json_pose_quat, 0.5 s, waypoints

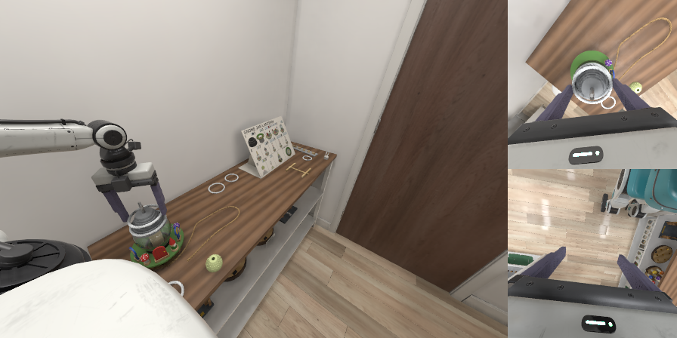R 295 -304 376, 0 0 -100, 0 100 0, 128. L 207 562 188, 0 0 -100, 81 -58 0, 98. Base. Head 40 32. Camera 139 58 588, 65 55 -53, 64 -77 0
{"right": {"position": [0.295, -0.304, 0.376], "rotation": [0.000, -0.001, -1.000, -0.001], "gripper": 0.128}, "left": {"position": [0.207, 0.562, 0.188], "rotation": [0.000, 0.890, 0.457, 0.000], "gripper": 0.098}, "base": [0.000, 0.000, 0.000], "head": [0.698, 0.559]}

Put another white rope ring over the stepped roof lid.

{"right": {"position": [0.294, -0.304, 0.376]}, "left": {"position": [0.207, 0.562, 0.168], "rotation": [-0.002, 0.890, 0.455, 0.001], "gripper": 0.088}, "base": [0.001, 0.000, 0.000], "head": [0.697, 0.559]}
